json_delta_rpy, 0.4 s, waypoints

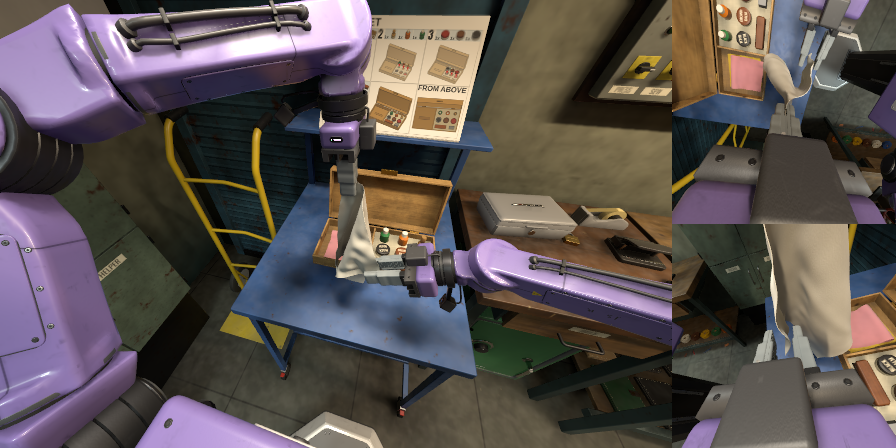R 414 22 1013, 0 91 -42, 100 -2 -4, 26. L 464 93 1178, 0 -10 -99, -100 -2 0, 2. Base. Camera 129 22 1412, 69 20 -69, 27 -96 0

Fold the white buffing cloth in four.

{"right": {"position": {"x": -0.4, "y": -0.1, "z": 0.1}, "rotation": {"roll": 0.1, "pitch": -0.1, "yaw": -0.3}, "grip": 0.20}, "left": {"position": {"x": -0.9, "y": -0.8, "z": -0.2}, "rotation": {"roll": -0.6, "pitch": -0.1, "yaw": 0.0}}, "base": {"forward": -0.5, "left": 0.0, "turn_left": 0.0}}
